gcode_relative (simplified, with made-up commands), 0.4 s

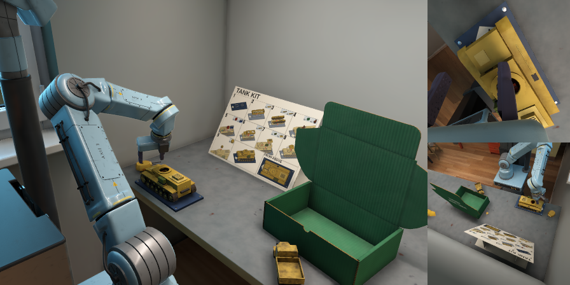R 390 406 109, 11 31 -94, 93 -36 -1, 61. Camera -233 -529 663, 62 67 -41, 73 -68 1

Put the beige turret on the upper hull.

G91 G1 X-2.1 Y35.4 Z-9.2 A-7.1 B3.0 C-14.3 S61.2
